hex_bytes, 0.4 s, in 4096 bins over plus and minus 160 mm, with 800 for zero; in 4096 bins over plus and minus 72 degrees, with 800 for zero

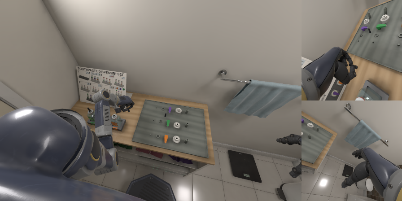R 490 436 105, 0 100 0, 36 0 93, 96, tips 15 -12 123, 21 106 124, 4 106 125, -13 107 122, -28 104 102. L -154 638 452, 2 100 2, -76 3 -65, 0, tips 18 -34 106, 19 -55 108, 6 -43 68, -10 -41 61, -21 -40 56. Base. Head 26 50. Camera 771, 0 77 64, 100 0 0

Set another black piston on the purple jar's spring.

8008008008008008000008008008008008008008008008008008008008008008004A5C0365A81A7EC5C4FFF800800800800800800800800800800800800800800800800800800800800
